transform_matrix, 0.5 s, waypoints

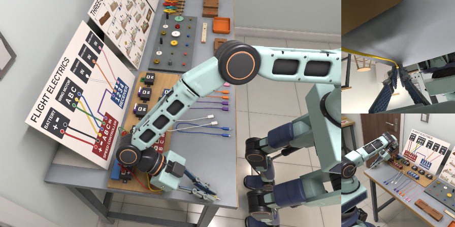R 398 239 22, -83 16 -53, -19 -98 1, 8. Base. Camera 478 473 764, 8 -57 -82, -99 -13 -1
matrix: 0.519 -0.190 -0.833 0.398 -0.106 -0.982 0.157 0.239 -0.848 0.007 -0.530 0.022; gripper: 0.008
base: 0.000 0.000 0.000

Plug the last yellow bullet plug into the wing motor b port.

matrix: 0.763 -0.152 -0.629 0.430 -0.104 -0.988 0.112 0.218 -0.639 -0.020 -0.769 0.113; gripper: 0.000
